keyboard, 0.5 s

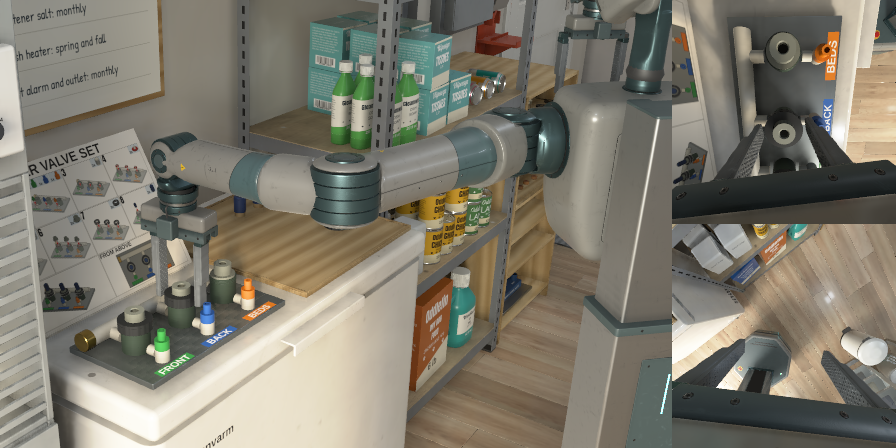R 600 529 2076, 0 100 0, 97 0 23, 128. L -248 768 1451, 0 100 0, 90 0 -43, 70. Base. Camera 1691, 1 40 92, 100 -4 0

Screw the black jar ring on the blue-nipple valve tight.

L> q59
